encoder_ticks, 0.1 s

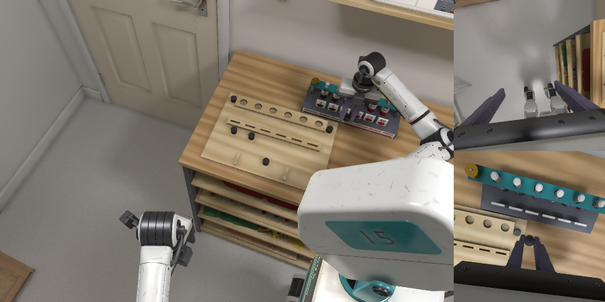R joints -57 50 75 101 -108 105 56, 146 -646 101, 0 1 -100, -99 -10 0, 22. L joints 117 26 -94 94 -65 96 -111, 432 86 306, 0 0 -100, 0 -100 0, 128. Torso joints 390. Base. Camera 247 234 1172, 19 -47 -86, -93 -38 0
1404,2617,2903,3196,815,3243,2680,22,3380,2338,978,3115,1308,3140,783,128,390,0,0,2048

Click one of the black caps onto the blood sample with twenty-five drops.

1384,2634,2961,3103,805,3254,2485,0,3381,2338,978,3114,1308,3140,783,128,390,0,0,2048
